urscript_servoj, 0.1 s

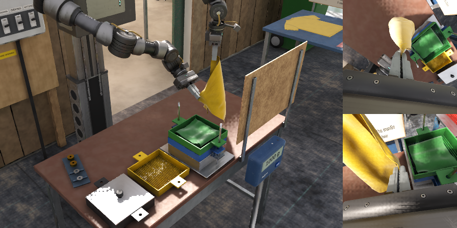R joints 68 -17 -108 60 -44 -69 150, 616 124 207, 85 -2 -53, -2 -100 0, 2. L joints 106 10 -117 60 -77 26 173, 649 179 394, 0 0 -100, 55 -84 0, 2. Torso joints 928. Base. Camera 1528 -982 1049, -58 60 -55, 71 70 1
servoj([1.1795, -0.2975, -1.8843, 1.0559, -0.7712, -1.2087, 2.6251]) # right
rq_move(251) # right
servoj([1.8540, 0.1684, -2.0335, 1.0459, -1.3467, 0.4455, 3.0116]) # left
rq_move(251) # left
set_torso([0.928])
set_base([0.000, 0.000, 0.0000])

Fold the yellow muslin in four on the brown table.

servoj([1.1615, -0.2387, -1.8102, 1.2192, -0.8684, -1.2775, 2.6340]) # right
rq_move(254) # right
servoj([1.8717, 0.2347, -1.9984, 1.2077, -1.3371, 0.3976, 2.9835]) # left
rq_move(255) # left
set_base([0.000, 0.000, 0.0002])
